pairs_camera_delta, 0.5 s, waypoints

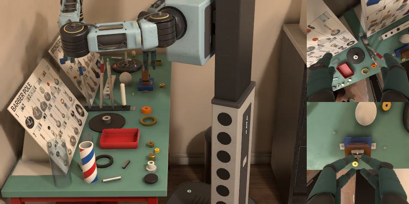R -14 -169 2034, 5 88 47, 6 -47 88, 13, tips 19 -15 131, 19 15 132, -19 13 131, -19 -13 131. L -288 -193 1733, 5 88 47, 54 -42 73, 112, tips 19 66 131, 19 -66 131, -19 -66 131, -19 66 131. Base. Camera 906, -5 -88 -47

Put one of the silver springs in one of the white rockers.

R: position x=-1 y=-10 z=-6 grip=+1 thumb thumb_x=+0 thumb_y=+0 thumb_z=+1 index index_x=+0 index_y=+0 index_z=-1 middle middle_x=+0 middle_y=+2 middle_z=-1 ring ring_x=+0 ring_y=-2 ring_z=-1 | L: position x=+0 y=+0 z=+0 rotation rx=+0.0 ry=+0.0 rz=+0.0 index index_x=+0 index_y=+0 index_z=+0 ring ring_x=+0 ring_y=+0 ring_z=+0
